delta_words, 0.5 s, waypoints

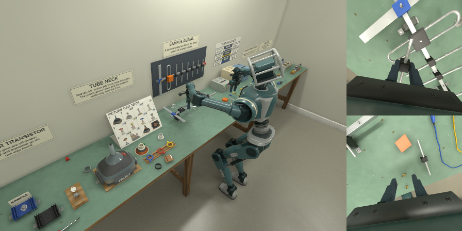R 610 927 1657, 0 100 0, 88 0 48, 40. L 149 959 1415, 0 100 0, 8 0 100, 25. Base. Camera 1113, 1 60 80, 100 -1 0

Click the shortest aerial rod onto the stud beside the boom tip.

R right 0 L right 0 tipaway 0 close 9 B491489332
